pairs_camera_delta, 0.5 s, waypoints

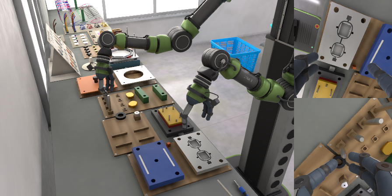R -189 -36 1224, 6 80 60, 34 -58 74, 18, tips 0 -18 146, 12 18 147, -12 17 147. L 181 83 954, 3 85 52, -82 32 -47, 87, tips 0 53 145, 12 -51 147, -12 -51 147. Base. Camera 737, -3 -85 -52

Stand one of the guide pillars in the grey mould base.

R: position x=+1 y=+44 z=+29 rotation rx=-0.5 ry=+0.0 rz=+0.0 grip=-1 thumb thumb_x=+0 thumb_y=+0 thumb_z=+0 index index_x=+0 index_y=+0 index_z=+0 middle middle_x=+0 middle_y=+0 middle_z=+0 | L: position x=+0 y=+0 z=-4 rotation rx=-0.1 ry=-0.4 rz=+0.0 grip=+1 thumb thumb_x=+0 thumb_y=+0 thumb_z=+0 index index_x=+0 index_y=+0 index_z=+0 middle middle_x=+0 middle_y=-1 middle_z=+0 | base forward=+0 left=+0 turn_left=+0.0
